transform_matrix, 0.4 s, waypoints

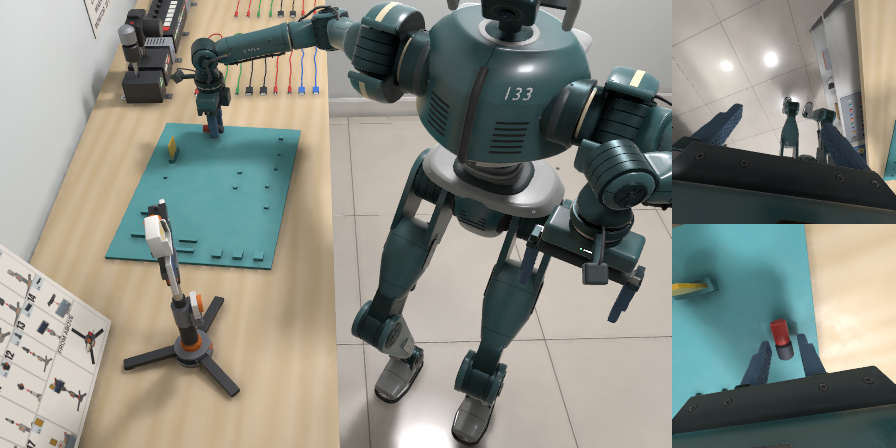R 47 -688 39, 0 -1 -100, -89 -45 0, 37. L 387 253 353, 0 0 -100, 0 -100 0, 110. Base. Camera 1003 269 1025, -59 -37 -71, -53 85 0
right matrix: 0.453 -0.891 -0.001 0.047 -0.891 -0.453 -0.009 -0.688 0.008 0.004 -1.000 0.039; gripper: 0.037
left matrix: 1.000 0.001 0.000 0.387 0.001 -1.000 0.000 0.253 0.000 0.000 -1.000 0.353; gripper: 0.110
base: 0.000 0.000 0.000

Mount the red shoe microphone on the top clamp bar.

right matrix: 0.454 -0.891 -0.001 0.047 -0.891 -0.453 -0.009 -0.688 0.008 0.005 -1.000 0.039; gripper: 0.000
